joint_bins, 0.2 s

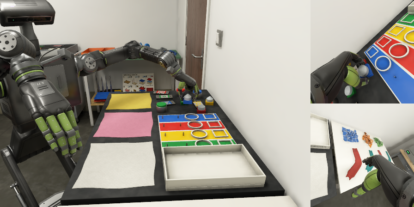R joints 95 41 -66 102 -113 96 -126, 528 -171 230, 0 0 -100, 100 0 0, 96, tips 15 -12 123, 21 106 124, 4 106 125, -13 107 122, -28 104 102. L joints 19 95 -20 107 63 -65 57, 436 528 88, 1 2 -100, -83 -56 -2, 38, tips 15 -19 124, 24 -72 126, 7 -73 125, -10 -43 56, -22 -42 51. Torso joints 346. Base. Camera 978 -369 494, -60 70 -38, 77 64 -2

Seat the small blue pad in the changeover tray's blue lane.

128 128 128 128 128 128 128 255 128 128 128 128 128 128 128 128 128 128 128 128 128 128 128 161 75 136 108 96 81 104 63 128 128 128 128 128 128 128 128 128 128 128 128 128 128 128 128 128 128 128
